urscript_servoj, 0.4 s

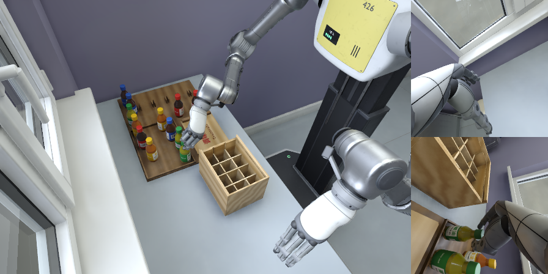R joints 21 29 -46 103 14 -49 -21, 635 -117 123, 53 -21 -82, 36 93 0, 18, tips 15 27 134, 16 75 135, 7 47 80, -11 43 71. L joints 16 37 2 126 28 -103 30, 566 411 332, 0 0 -100, -98 -17 0, 104, tips 9 10 133, 25 -112 135, 7 -113 135, -11 -113 131. Torso joints 842. Base. Camera 867 538 964, -28 -58 -76, -90 43 0
servoj([0.3659, 0.5101, -0.8095, 1.7971, 0.2391, -0.8589, -0.3579]) # right
rq_move(210) # right
set_thumb([0.015, 0.027, 0.134]) # right
set_index([0.016, 0.075, 0.135]) # right
set_middle([0.007, 0.047, 0.080]) # right
set_ring([-0.011, 0.043, 0.071]) # right
servoj([0.2861, 0.6420, 0.0354, 2.1970, 0.4816, -1.7894, 0.5284]) # left
rq_move(0) # left
set_thumb([0.009, 0.010, 0.133]) # left
set_index([0.025, -0.112, 0.135]) # left
set_middle([0.007, -0.113, 0.135]) # left
set_ring([-0.011, -0.113, 0.131]) # left
set_torso([0.842])
set_base([0.000, 0.000, 0.0000])

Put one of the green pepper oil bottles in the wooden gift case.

rq_move(255) # right
set_thumb([0.016, 0.039, 0.132]) # right
set_index([0.017, 0.061, 0.133]) # right
set_middle([0.007, 0.047, 0.078]) # right
set_ring([-0.011, 0.043, 0.069]) # right
set_base([0.000, 0.000, 0.0002])
